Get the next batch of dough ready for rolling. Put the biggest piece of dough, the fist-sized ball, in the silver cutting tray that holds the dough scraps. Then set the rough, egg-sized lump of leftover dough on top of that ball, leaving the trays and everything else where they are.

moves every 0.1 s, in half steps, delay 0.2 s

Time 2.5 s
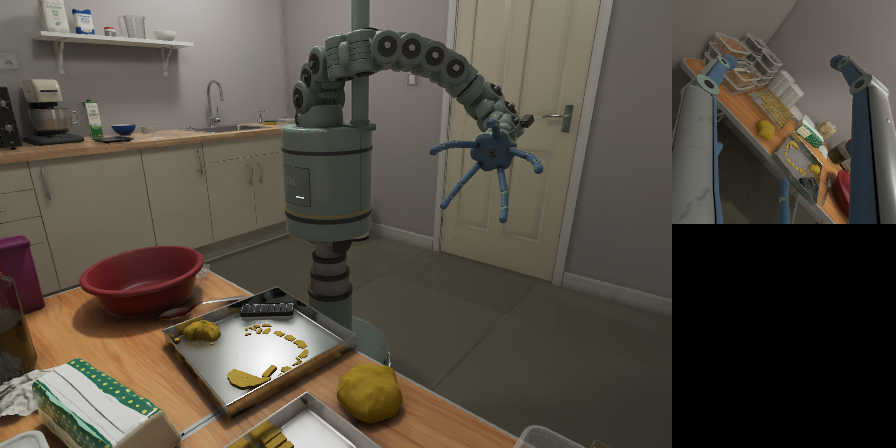C519 R569540440453518414416519550182t500400692i595469692m559581692r441581692l405469692e575489527

hold
R498500496501502497500t500501500i499500500m500499500r500499500l501500500
R495502494501504493500
R488506486500508487500t500503501i495501502m497496502r503496502l505501502
R482510478500512478500t500508502i489504503m493490503r507490503l511504503
R477512469503514471500t500502501i498501501m499498501r501498501l502501501
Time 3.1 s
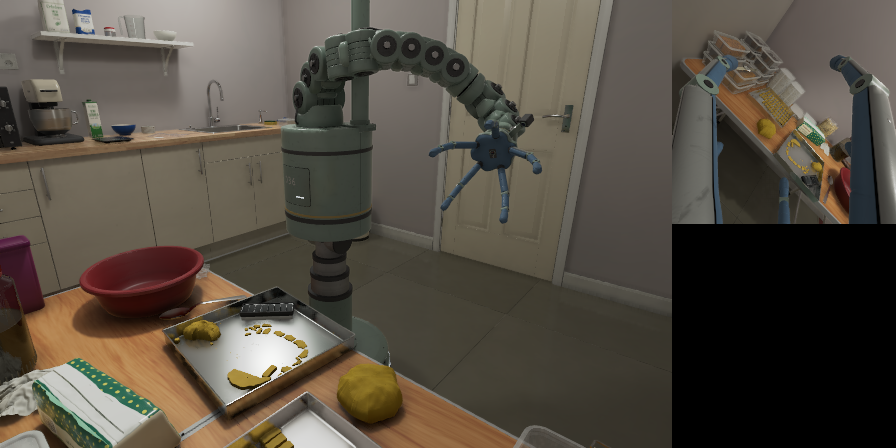C519 R568540438451521415418523553182t500401692i593470692m558579692r442579692l407470692e575489525

R473512467503516467500t500504501i494502501m497495501r503495501l506502501
R472514467503518467500t500497499i504499498m502503498r498503498l496499498
R472518465505518466500t500503501i496501501m497496501r503496501l504501501
R472516465504518464500t500498499i505499498m503504498r497504498l495499498
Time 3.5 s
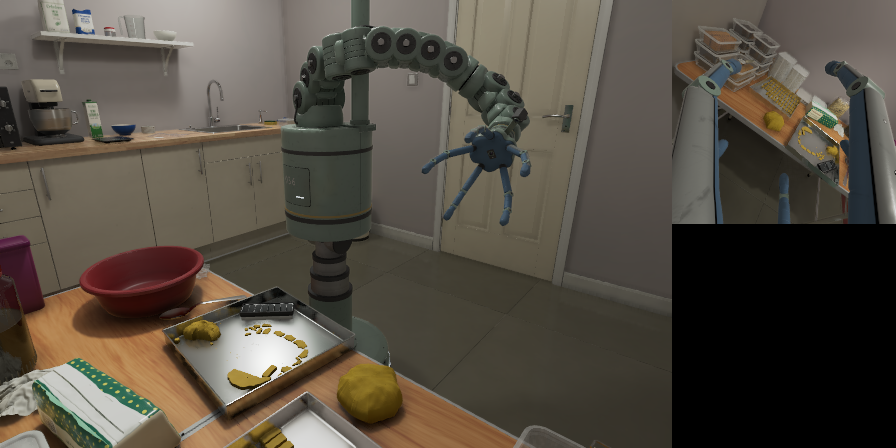C519 R563544432447533422433539562171t500406693i586472694m553573694r447573694l414472694e572484517

R471514466502518465500t500500498i504499498l496499498
R471514466502516465500t500501499i501500499m501501499r499501499l499500499
R470514464502516465500t500508501i490503502m494492502r506492502l510503502
R467514463502518465500t500502500i498501500m499499500r501499500l502501500
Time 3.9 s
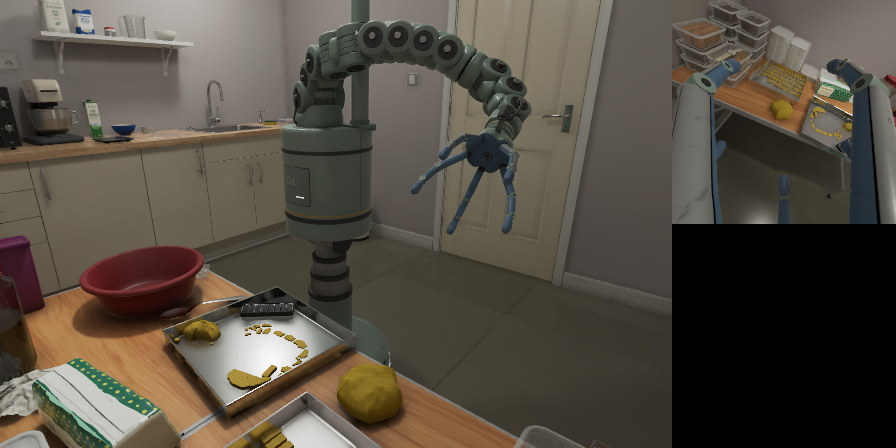C519 R556548425448548430454553571176t500406692i590471692m555576692r445576692l410471692e567479508

R468518465505518466500t500499499i503499499m502503499r498503499l497499499
R467518463505516466500i504499498m503504498r497504498l496499498
R465516464502516465500i502499499m502502499r498502499l498499499
R464516462502518465500t500502500i498501500m499499500r501499500l502501500
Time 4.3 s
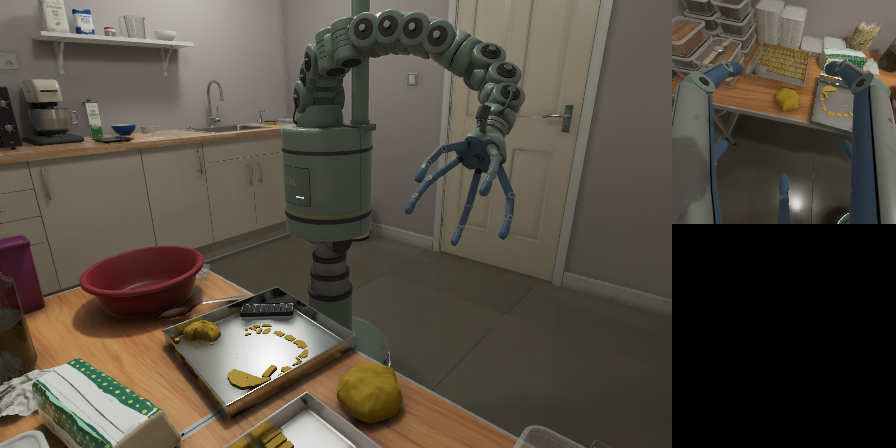C519 R550553418453562438478560577173t500408692i588471692m555575692r445575692l412471692e559473498

R466516461502518465500t500501500i499500500m500500499r500500499l501500500
R466518461502518465500t500502501i498501501m499498501r501498501l502501501
R464518462500518466500t500507501i492503502m495493502r505493502l509503502
R463520459500518466500t500501500i499500500m498498500r502498500l501500500
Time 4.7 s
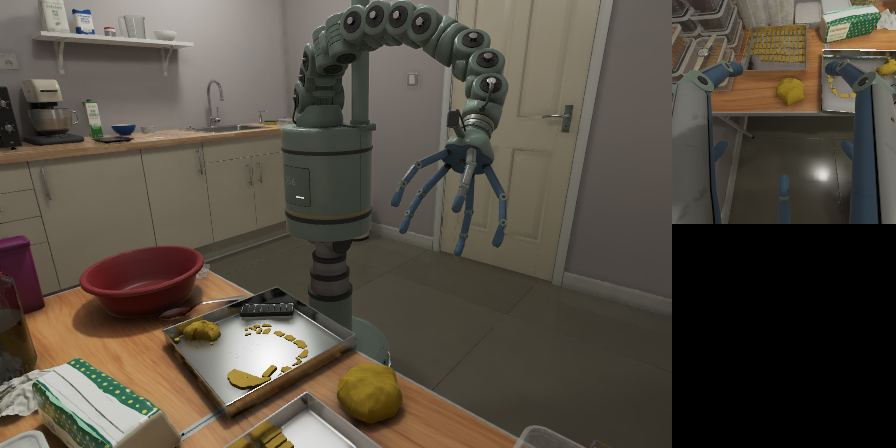C519 R543557410462574444504561579172t500409692i587472692m554575692r446575692l413472692e550468489

R461522460500518466500t500501500i497501500m498497500r502497500l503501500
R461522460500518466500t500505501i491503501m494492501r506492501l509503501
R458522459500520466500t500500499i499500500m499499500r501499500l501500500
R457524457500520466500t500505501i494502501m496494501r504494501l506502501
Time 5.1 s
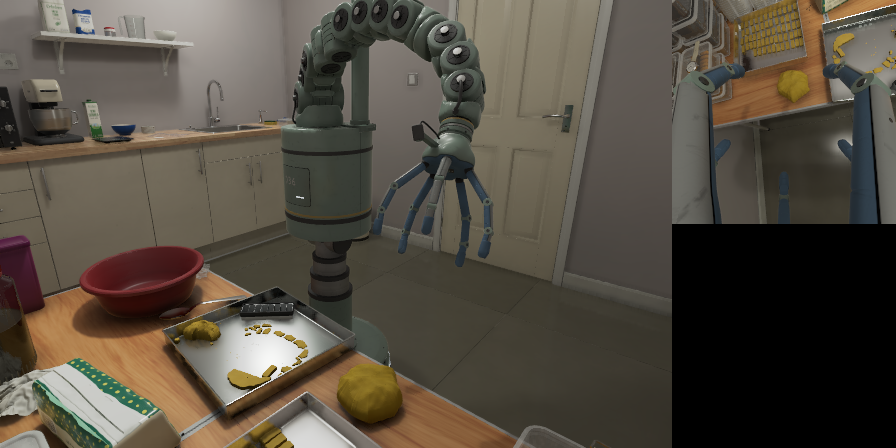C519 R536562402474582449530557576158t500414693i580474693m550568693r450568693l420474693e538466479

R456526455498520467500t500497499i505498498m503504498r497504498l495498498
R455526453497520468500
R453528453498522470500t500498498i504499498l496499498
R453528450498524470500t500500499r499501500
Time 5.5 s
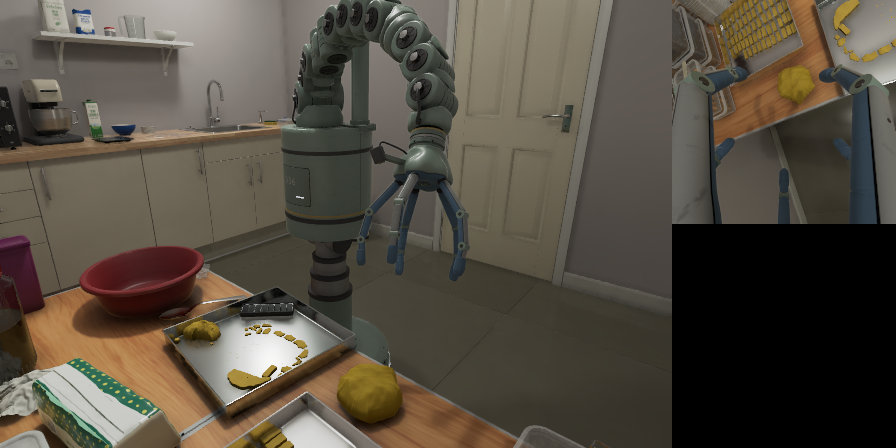C519 R527568392486587452555547569158t500414692i581474692m550569692r450569692l419474692e524469470

R452530448495524469500t500502500i499500500m499499500r501499500l501500500
R453536453495524469500
R453538454496524471500
R460540458494522471500
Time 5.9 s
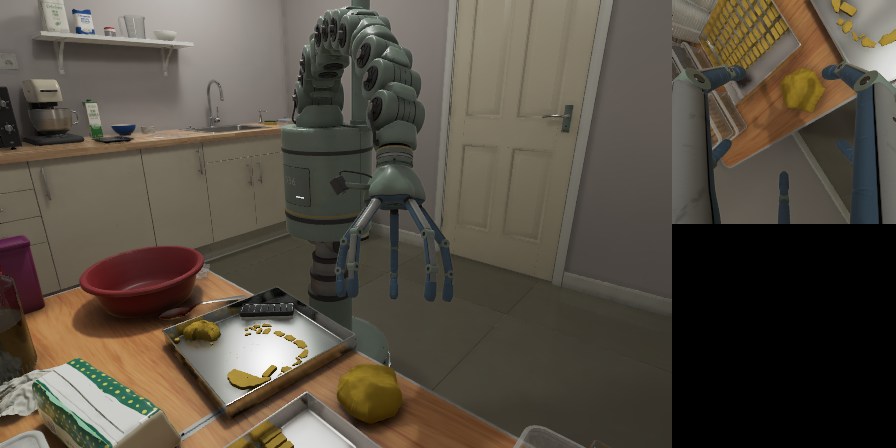C519 R518575382497588452575533557158t500415691i581474691m550569691r450569692l419474691e511477462

R467548468495520473500
R476542476495516478500
R490538489497510486500
R499524498498506492500
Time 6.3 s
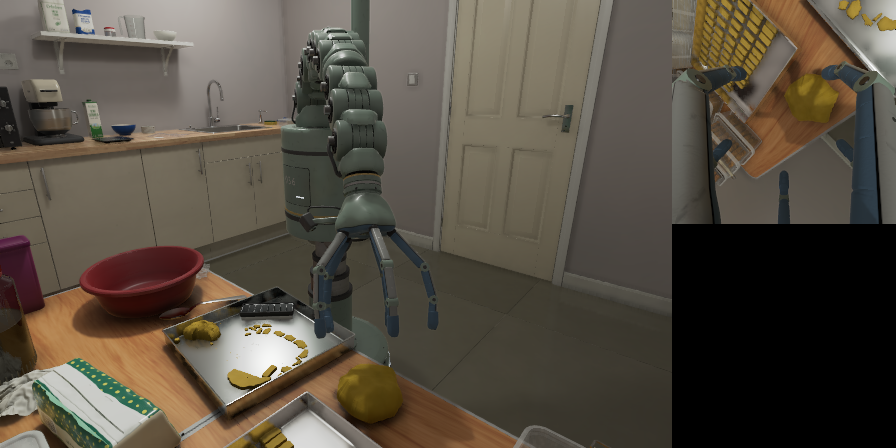C519 R511584374506586450588519544157t500415691i581474691m550569691r450568691l419474691e501488458

R501510502
hold
hold
hold
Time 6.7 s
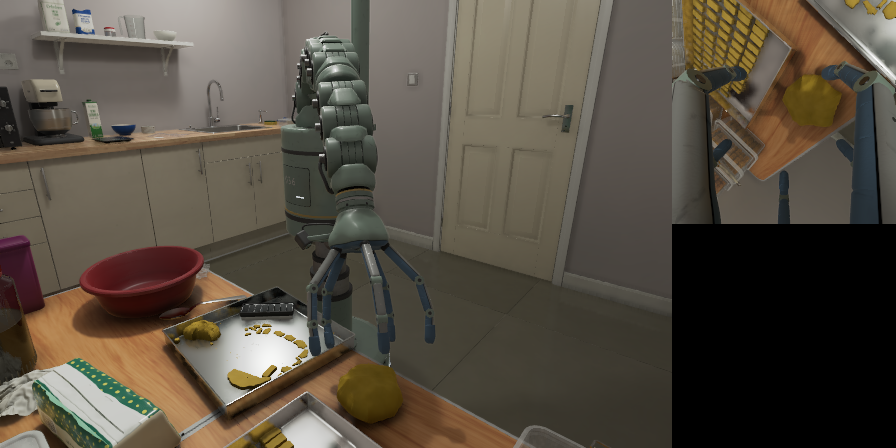C519 R511587374508585449590516541157t500415691i581474691m550569691r450568691l419474691e500491458

hold
R502508495
R504518486
R506540486
R507552487e508570498
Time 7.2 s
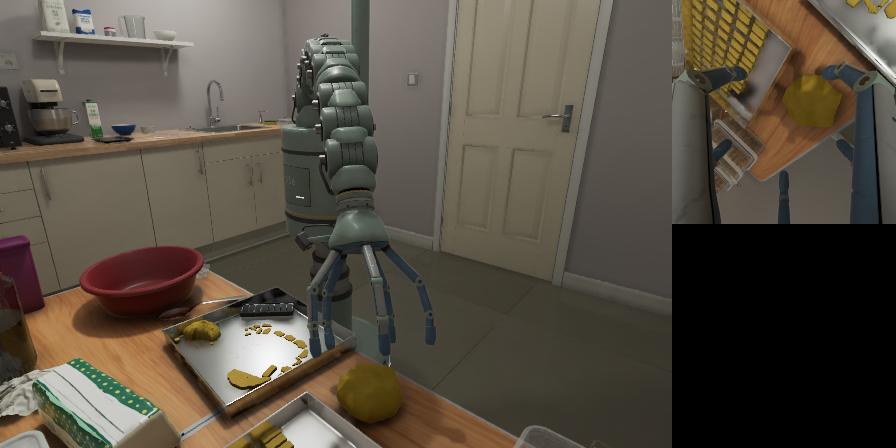C519 R512589373508586449590516541157t500415691i581474691m550569691r450568691l419474691e500494457

R503550494e507560501
R501542497e502546504
R502530499497498499500e502532504
R502522499t500502500i497501500m498498500r502498500l503501500
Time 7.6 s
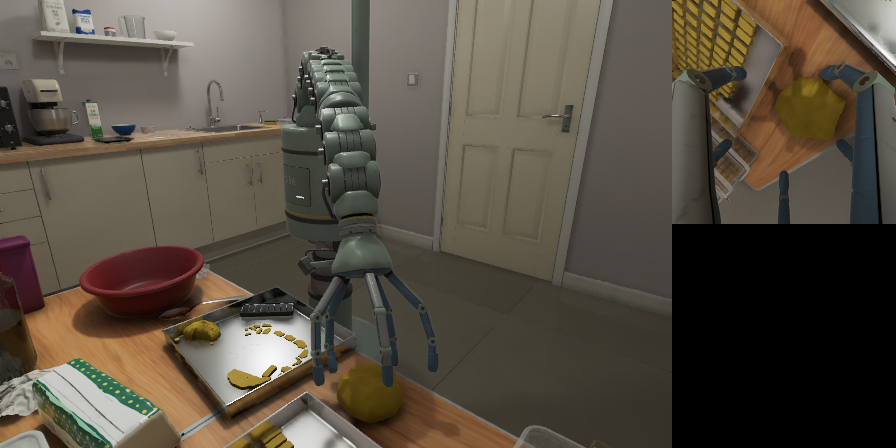C519 R512599371508586449590516541157t500415691i581474691m550569691r450568691l419474691e501507457

R500514500t500504500i495502500m497496500r503496500l505501500
R500508500t500507500m497496500r503496500l505502500
R503504501t500503500i495502500m497496500r503496500l505502500
R501506502t500504500i493502500m496494500r504494500l505502500
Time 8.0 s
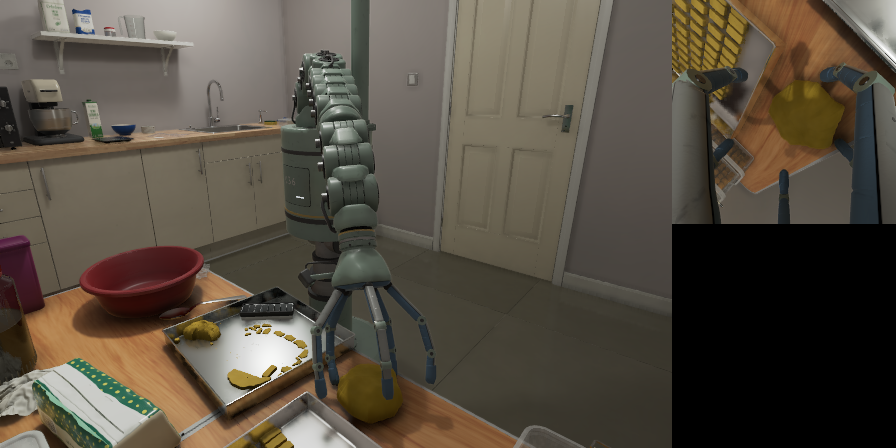C519 R513602371509585448589516542148t500420691i576475691m547565691r453565691l424475691e501511458

R498506501t500508500i495502500r503496500l505502500
R501506502t500509500i494502500m496494500r504495500l507502500
R501506502503500501500t500508500i495502500r503496500
R501508502t500506500i492502500m495494500r504494500l507502500
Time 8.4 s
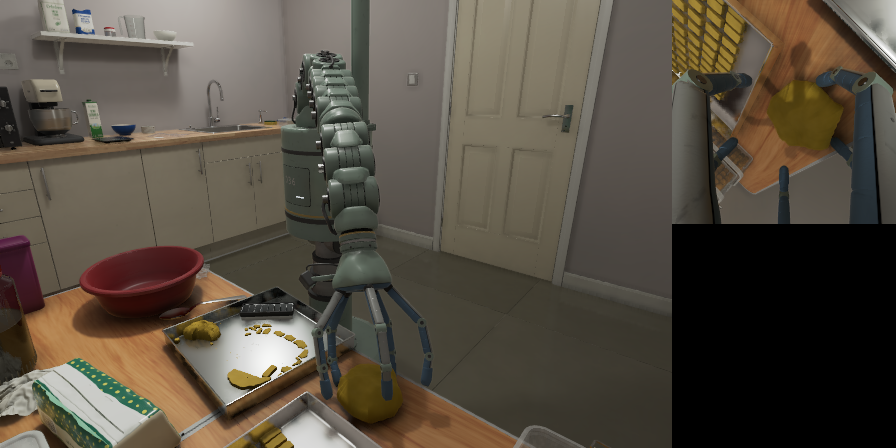C519 R513603371509585449589516542133t500429691i570477691m543560691r457559691l431477691e501512458

R500506500t500506500i489503500m493491500r506491500l510503500
R500508500t500505500i487504500m492489500r504494500l507502500
R499506498t500506500i488504501m492490501r505493500l509503500
R500506500t500506500i493502501m496494501r504494500l507502500
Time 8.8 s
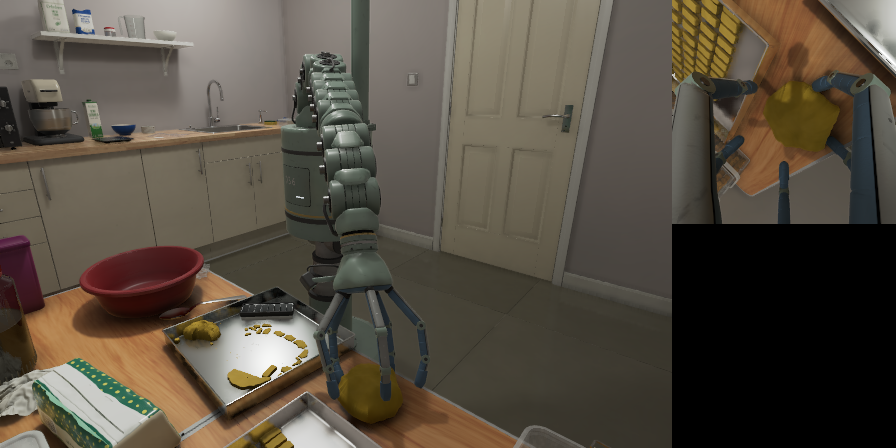C519 R513604372508586450589516542114t500437691i561480691m538552691r463550691l441481691e501514458

R500506500t500506500i490503500m494492500r506491500l510503500
R498508501t500506500i488504500m493490500r504495500l506502500
R497508499t500508500i488504500m493490500r503496500l505502500
R497506499t500511500i488504500m493490500r504494500l506502500
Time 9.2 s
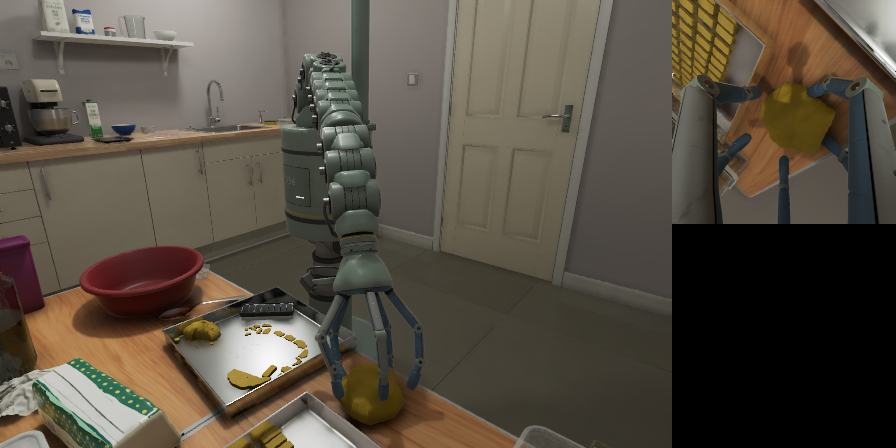C519 R513605372508586450589516542096t500445691i553483691m532545691r470542691l451484691e501514458

R498506501t500512500i489504500m493490500r507491500l511503500
R498506501t500502500i496501500m497496500r503496500l504501500
R498504501500500500500t500507498i488504498m493490498r506492498l510503498
R497504504t500512498i481506497m489484497r510486497l515505497
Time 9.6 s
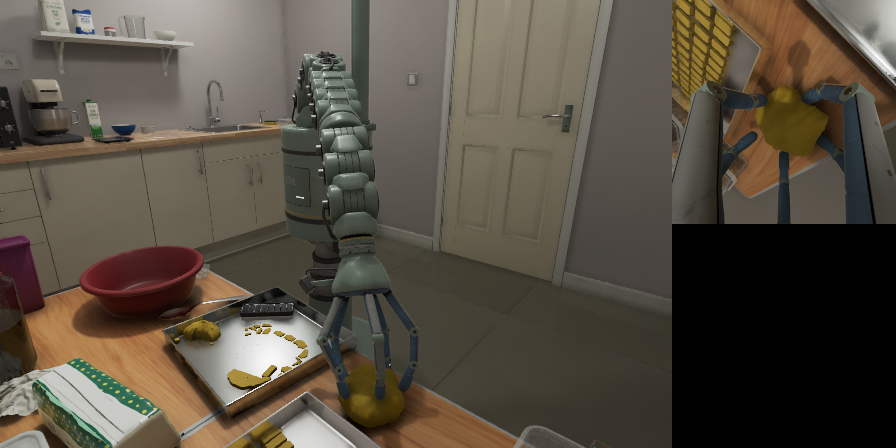C519 R512606373508586450589516542078t500456692i545485692m528538691r474535691l460487691e501513458

Rt500513498i481506497m488484497r510486497l515505497
Rt500511498i483506497m489485497r509487497l512504498
Rt500511498i483505497m490486497r509488497l511504498
Rt500511498m490486496r508489497l511503498
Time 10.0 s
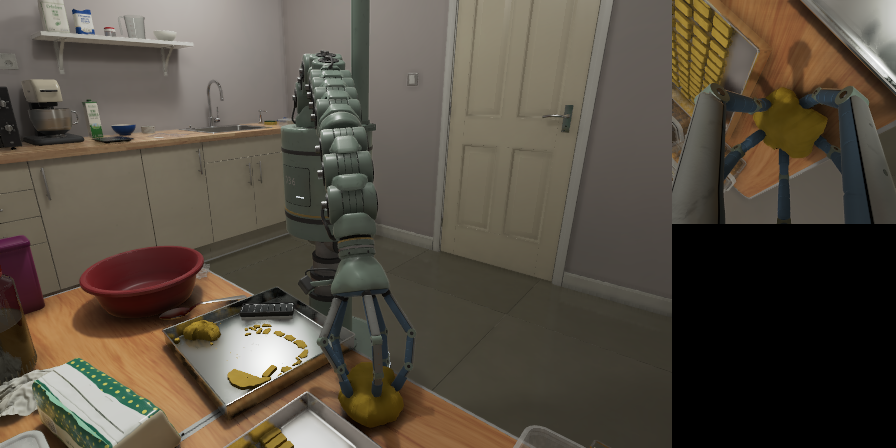C519 R512606373508586450589516542060t500463690i536488691m522530691r480528690l470490689e501513458

Rt500510498i485505496r508489497l510503498
Rt500510498i485505496m491487496r508489497l510503497
Rm491488497l509503498
Rt500508499m493490498r506491498l508502499
Rt500505500i490503498m495493499r504494499l505501500
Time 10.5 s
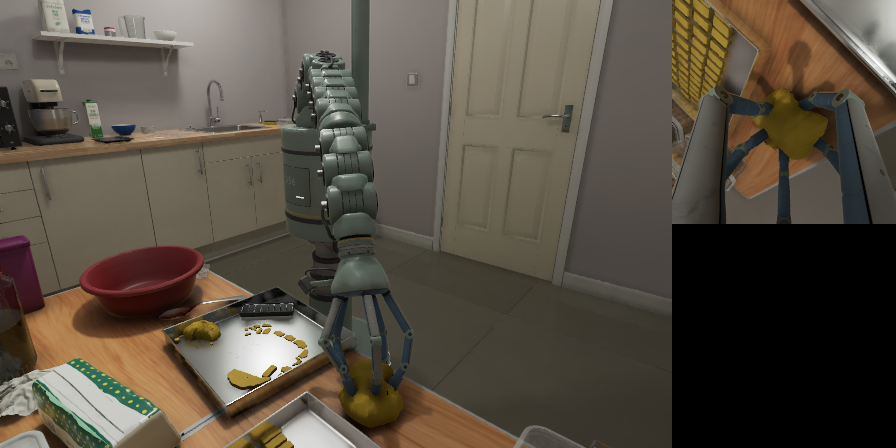C519 R512606373508586450589516542048t500469690i530490690m518525690r483523690l476492689e501513458

Rt500503500i493502499m497495499r502497500l502501500
R500496500
R500488500m496495499r503496499
R501480497l502501500
R498472496i493502499r503496499
R496460500
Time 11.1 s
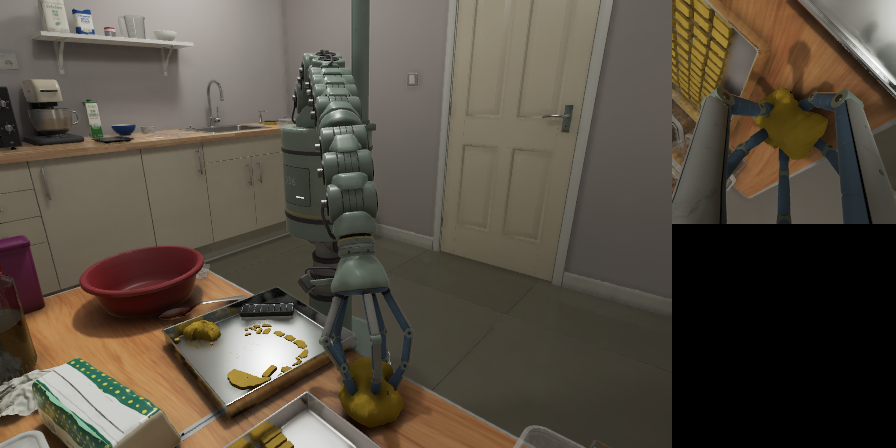C519 R512605374508586450589516542050t500468691i531490691m519526691r483524691l475492690e501510458

R491450505
R486448512
R483448511
R486464512
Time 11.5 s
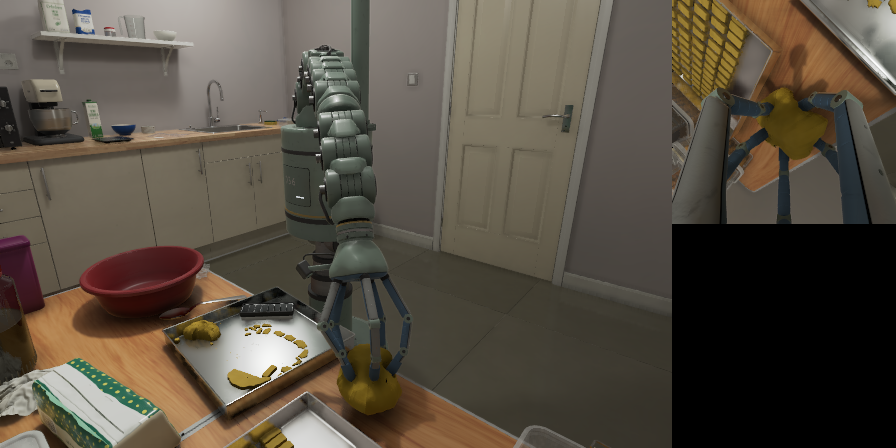C519 R511596374508586449589516542050t500469691i531490691m519526691r483524691l475492691e499498458

R491476505
R493492504
hold
hold
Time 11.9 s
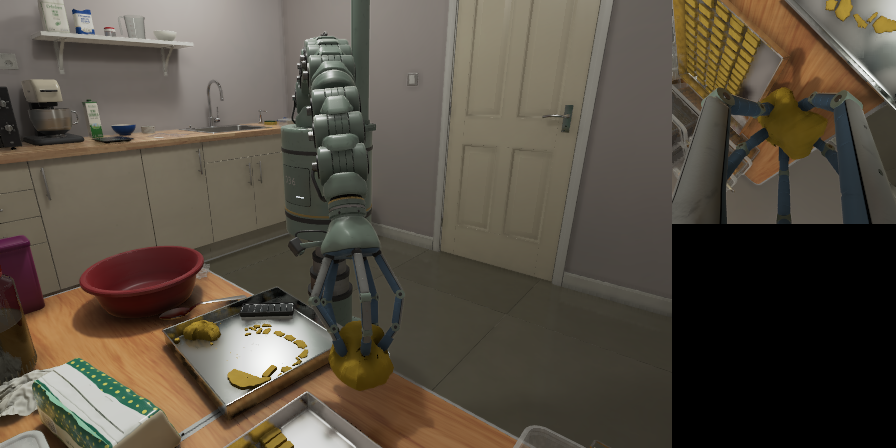C519 R508590376508586450589516542049t500469691i531490691m518525691r483524691l475492691e497492458

hold
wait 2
R495496503500502500500
R487494509500504500500
R472492519500508500500
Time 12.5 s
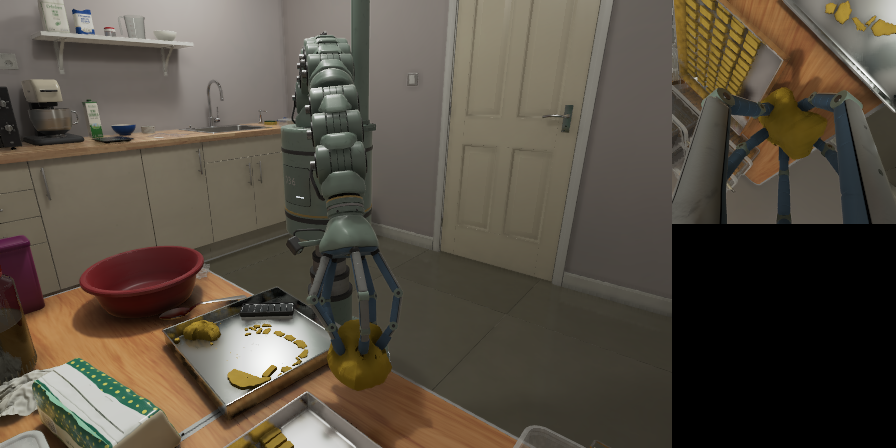C519 R508590376508586450589516542048t500469691i531490691m518525691r483523691l475492691e497491458

R457492529500512500500
R441494542500518500500
R428494547500520500500
R421492553503522501500i493502498
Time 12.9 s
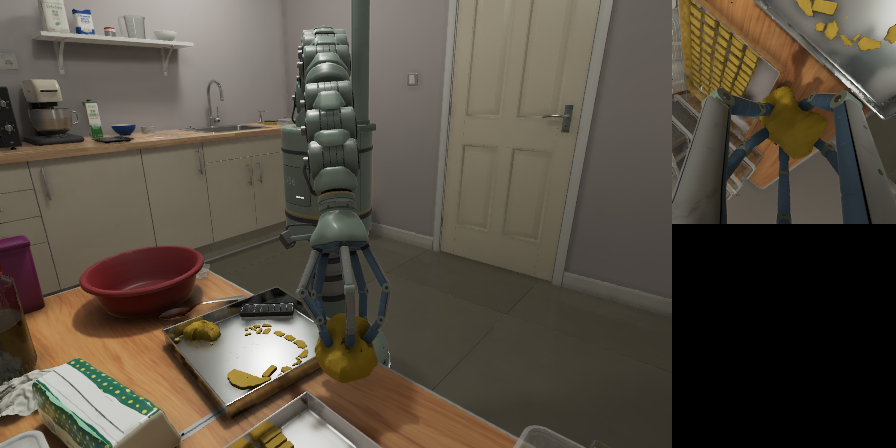C519 R500588380505586449592516535048t500469691i531490691m518525691r483523691l475492690e494485461

R418498554503524501500t500504500
R425500551501524502500e467484528
R427506550503522501500r503496499l502501499e466498534
R427520550503522501500t500504499i492503499m496495499l503501499e468516537
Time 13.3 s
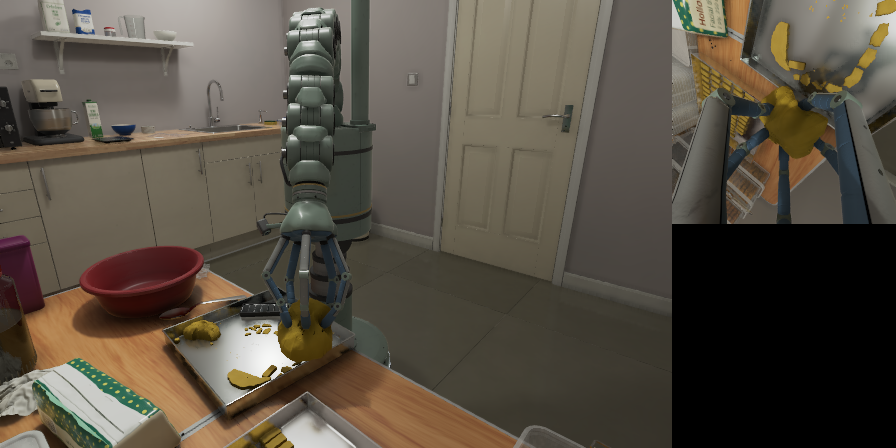C519 R483587391497586449597516520047t500470691i530490691m518525691r483523691l475492690e486479465

R425532546501522502500t500504499e476530535
R442548535499516503500r503496499
R465554523499510503500
R481550512501506502500t500504499m496495499l503501500
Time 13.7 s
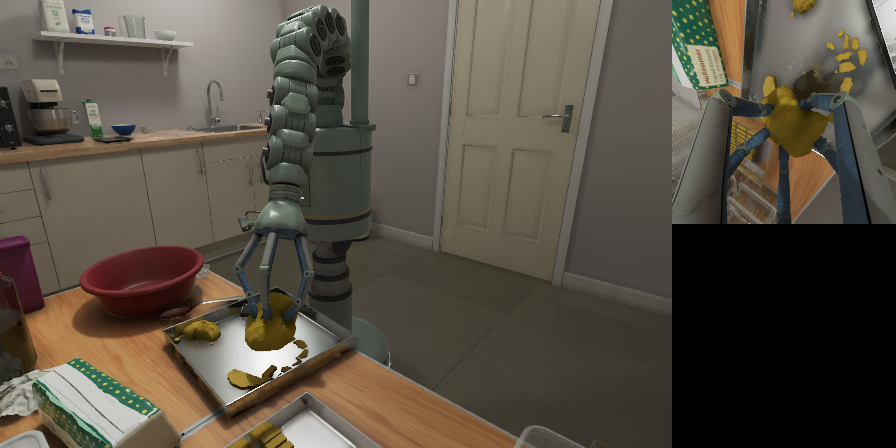C519 R469593402490586450599515506046t500470691i530490692m517524691r484523691l476492690e479484472

R495540503i492503498r503496499
R498528501t500505499
R498520501r503495499
R501512502m496494498l503501499
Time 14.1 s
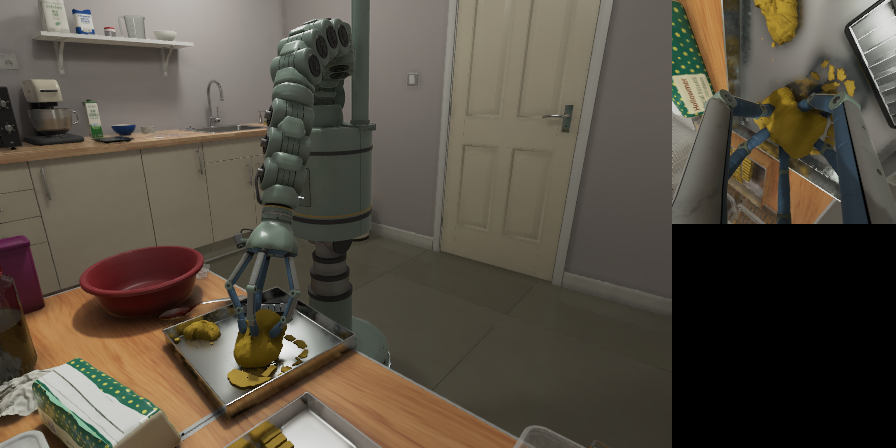C519 R465603404488586451599515502045t500471691i529490692m517524692r484522691l477493691e480491471

Ri491503498
R500504500
hold
hold
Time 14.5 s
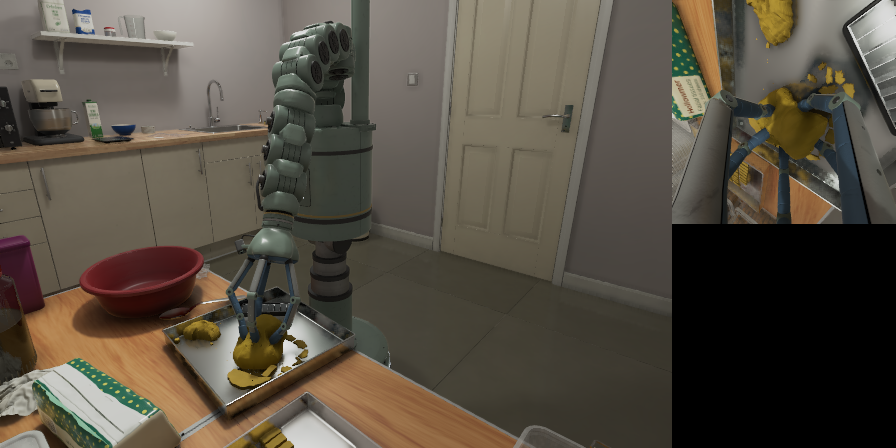C519 R465604404488586451599516502044t500472691i529491692m517523691r484522691l478493690e480492470

R500498500
R500494500t500503499i494502498m497496499r502497499l501500500
R500490500t500497500i500500499m501501500r498502500l494498501
R500486500r498503500
R500482500t500492500i506498500m505506500r494508500l489496501
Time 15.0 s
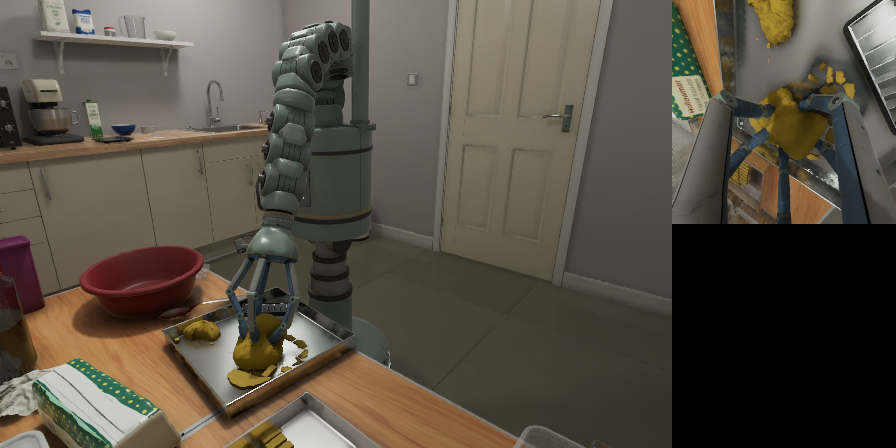C519 R465604404488586451599515502044t500472691i529491692m517523691r484522691l477493691e480491471

R498482501t500486500i512496500m508511500r492511500l486496500
R498484501t500484500i518494499m512516499r490513500l484495500
R500484500t500484500i522493499m514519499r490513500l484495500
R504480498502502499500t500485500i524492498m515521498r490514500l484495500
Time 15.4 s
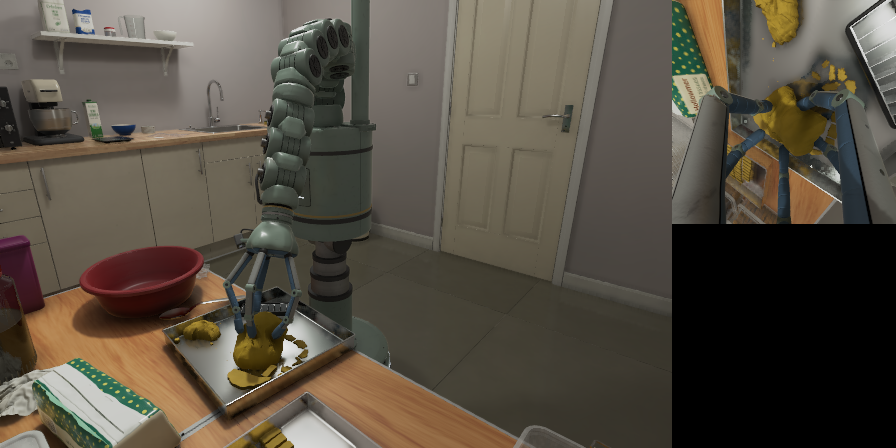C519 R465600404488586451599515502069t500458691i539487692m524533692r477532691l463488691e479489472

R502472499506504499500t500485500i525492498m516521498r490514500l483495500
R499454498510510497500t500489500i510497500m509513499r492510500l487496500
R490442498515514494500i498501501m500499501
R469450505520518492500i493502502m495493502
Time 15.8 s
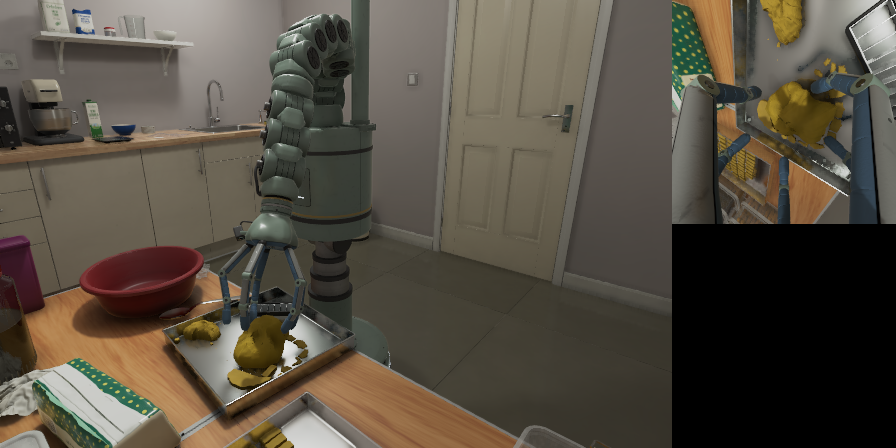C519 R465595404487587453599515500120t500438691i570477690m543560690r464550691l442481692e479482471

R445470515525520491500t500506500m497495501r502497500l503501500
R431494518526522489500t500511500i493502500m496494500r506492500l509503500
R422510519526522489500t500509500i489504500m494491500r507490500l511504500
R420520519524520490500i489504500m492490500r503496500l505502500
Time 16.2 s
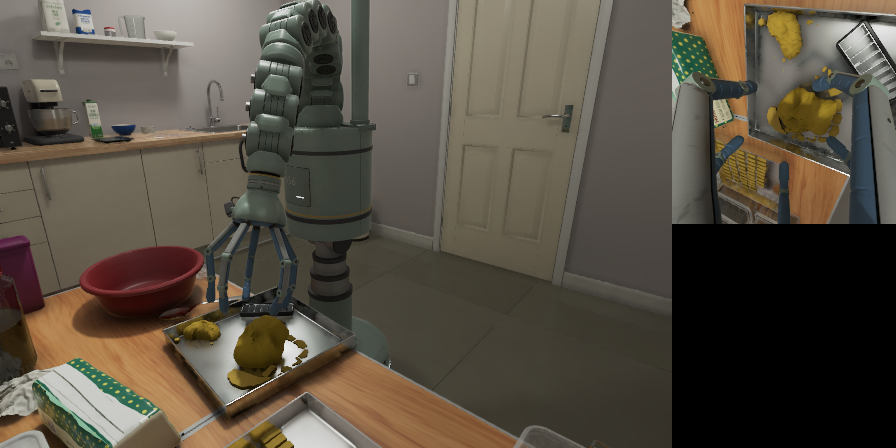C519 R457587407487594469599510489117t500439691i564479692m540555691r463551691l439480692e472475466

R431522518520518492500t500502500i495502500m497495500r502497500l504501500
R449516511513514495500t500502500i496501500m497496500
R468510508508508498500t500502500i495502500m497496500r503495500l505502500
R487504505504504500500t500507499i488504499m493490499r507490499l512504499
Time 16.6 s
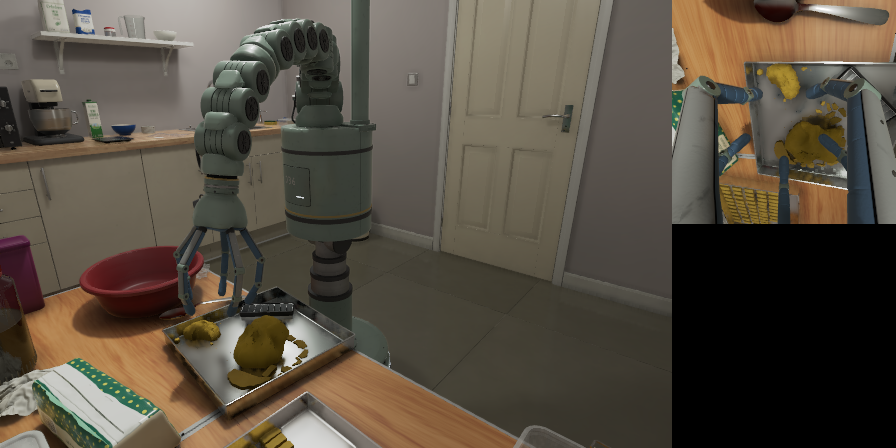C519 R441591411491599486597505476098t500446691i553483691m533546691r468544691l448483692e464485463

R495502503t500501500i499500500m499499500r501499500l501500500
Rt500498500i504499500r497504500l496499500
hold
hold
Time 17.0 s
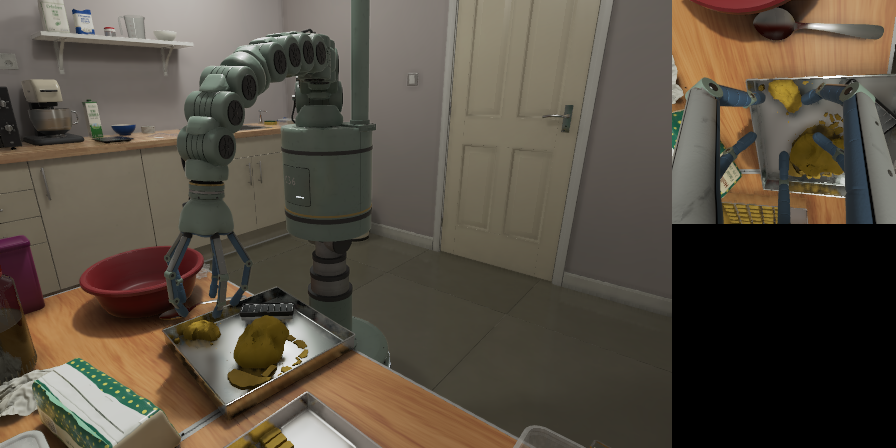C519 R439592412491599489596506474087t500449691i546485691m529540691r472539691l454485691e463486462

hold
R499502498503498501500
R498506496505494502500
R497514495509490504500
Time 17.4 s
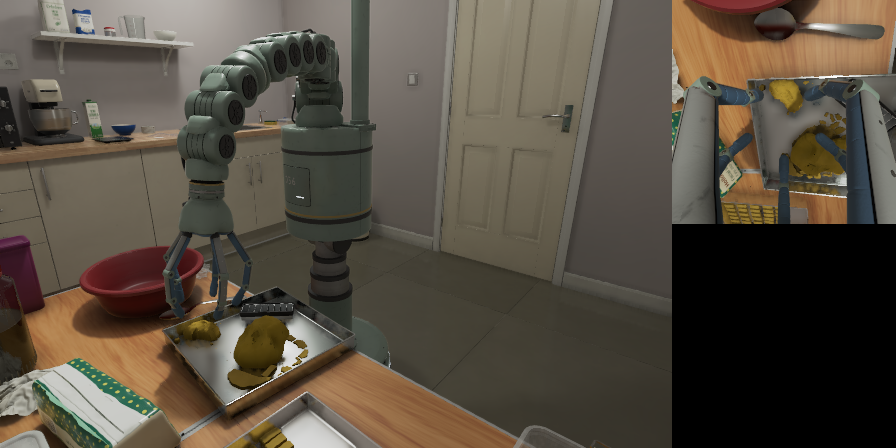C519 R439592412491599489596506474093t500447691i550484691m531542691r469543691l450484691e463487462

R498524496512486505500
R499542494512488505500
R498554496509492504500e498580492
R502554499e491558496
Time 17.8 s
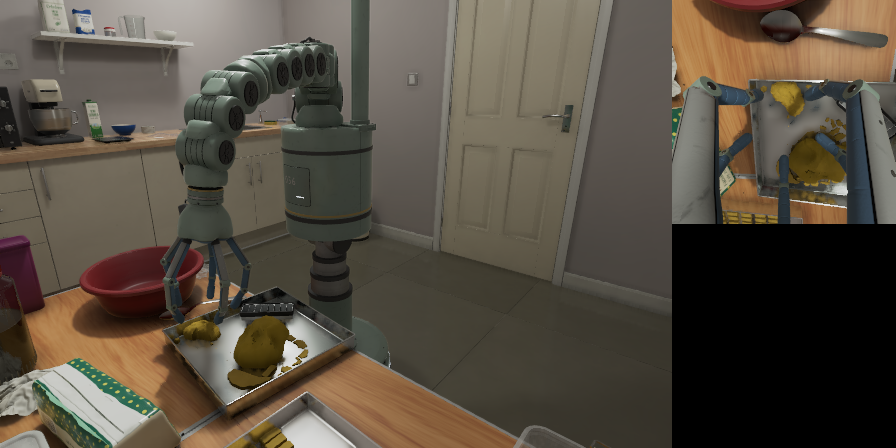C519 R438595411489599495598510482093t500447691i550484691m531543691r469543691l450484691e464498459

R500540500500498500500e487530500
R500526500e489516501
R497518499t500503500i497501500m498498500r502498500l503501500e488512502
R496514500499502498500i496501500m498497500r502497500l504501500
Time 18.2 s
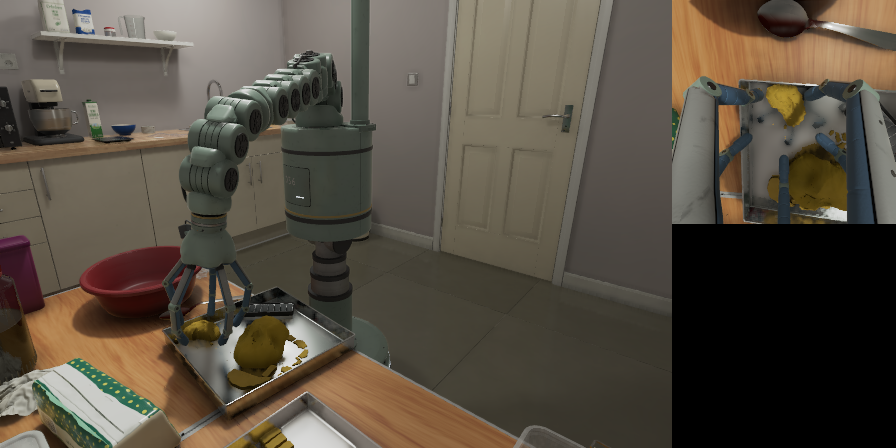C519 R438605412487599498598512485093t500447691i550484691m531543691r469543691l450484691e463508459

R495510503496506497500t500507499i490503499m494491499r506491499l510503499
R494506505496508497500t500504500i497501500m498497500r502497500l503501500
R494502505496508497500t500506501i496501501m497497501r503496501l504501501
R493504504496508497500i496501501m498497501r502497501l504501501
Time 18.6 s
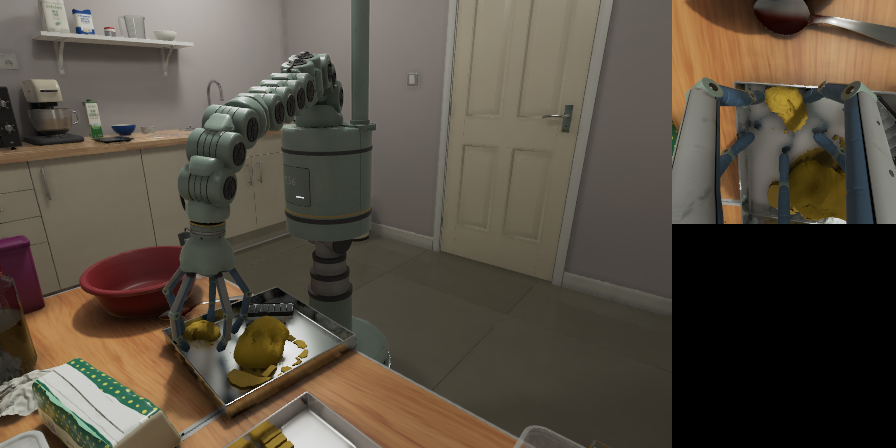C519 R437608412488599497598511482080t500452691i544486691m527537691r473537691l457486691e460508459

R494504505498508496500t500506500i494502500m496494500r504494500l507502500
R494504505498508496500t500510500
R494504505496508497500t500508500i494502500m496494500r504495500l507502500
R492502506496508497500t500510500i491503501m494492500r506492500l510503500
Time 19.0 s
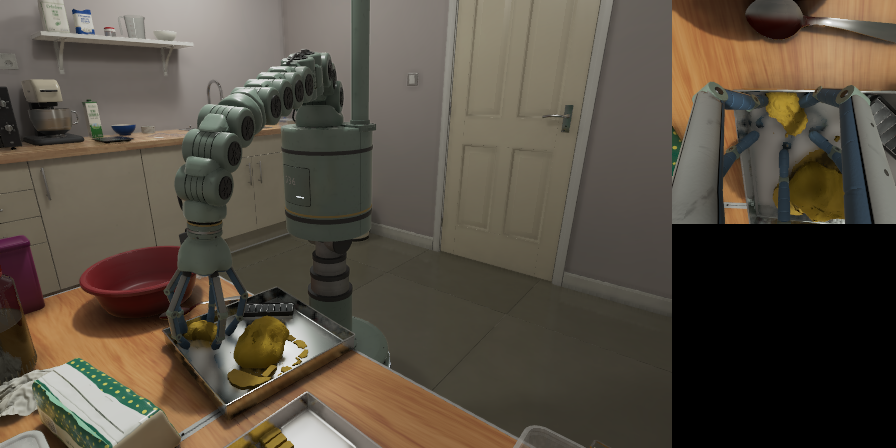C519 R436608413490599496597509476069t500458692i538488691m524532691r476533691l462488692e459506460

R493502508496506497500i490503501m493491500r507491500l506502500
R493504508496506497500t500511500i489503500m494492500r506491500l505502500
R496504509496506497500t500506499i494502499m497496500r503496500l505502500
R496502505499504498500t500507499i496501500m497496500r502497500
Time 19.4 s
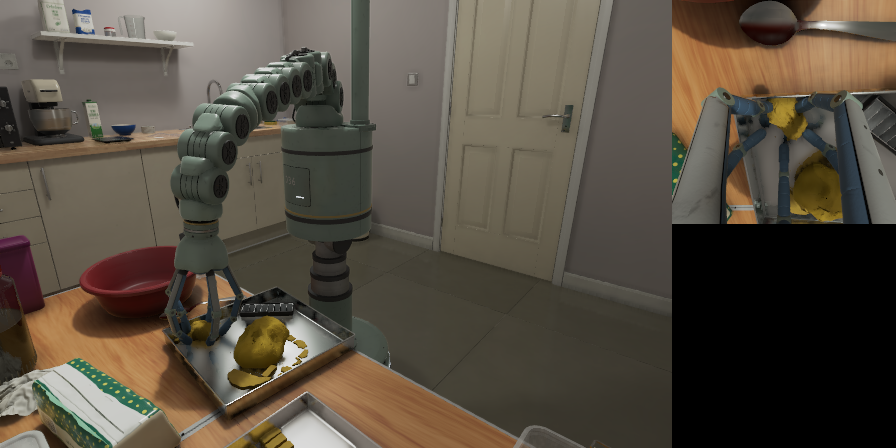C519 R435608414492599495595506471048t500468692i528491692m518524692r483523691l471490692e457503460

Rt500503499i498501500m498498499r500499500l501500500
Rt500507498i493502498m495493497r504494498l505502498
Rt500511497i487504496m491488495r508489496l511504496
R500496500
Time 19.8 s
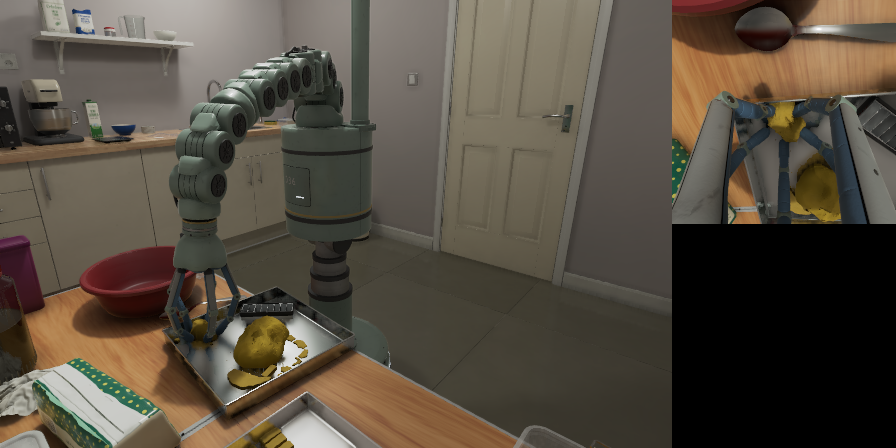C519 R434608415492600494595506468040t500473692i524492692m516522692r485520691l475492691e456503461

R502488499
R504480498m496494499r503496499l503501500
R505474497t500503499i497501499m498498500r500499500l498500501
R510462497
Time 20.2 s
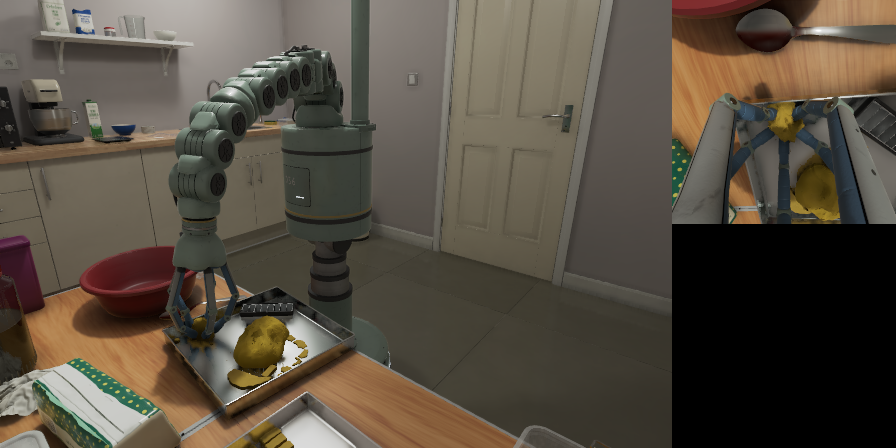C519 R434607415492600494595505468027t500478690i519494690m512516690r490513689l483495689e456500461

R513450495
R519444492t500502500i498501500m499499500r500500501l499500501
R521446489i499500500r499501501l498499501
R517464493t500501500m500499500l498499501
